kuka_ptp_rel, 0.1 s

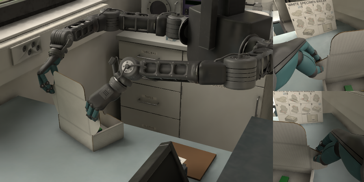R joints 95 58 -93 85 94 -47 43, 673 -285 177, 2 49 -87, 99 -11 -5, 0, tips 17 40 125, 23 52 126, 5 53 125, -12 52 122. L joints 100 24 -101 86 67 -52 97, 659 -27 177, 7 -49 -87, -98 -20 4, 0, tips 15 -37 123, 21 -49 124, 3 -49 124, -13 -49 121. Torso joints 270. Base. Camera 1294 1048 859, -55 -71 -43, -79 62 -1

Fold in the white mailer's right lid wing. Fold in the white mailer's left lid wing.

R: PTP_REL {A1 1.75, A2 0.18, A3 -2.31, A4 1.82, A5 -3.38, A6 -0.14, A7 7.08}
R: GRIP(0.6)
L: PTP_REL {A1 0.25, A2 -1.01, A3 -0.19, A4 0.03, A5 -0.73, A6 -2.75, A7 4.35}
SET_torso({t1 1.5})
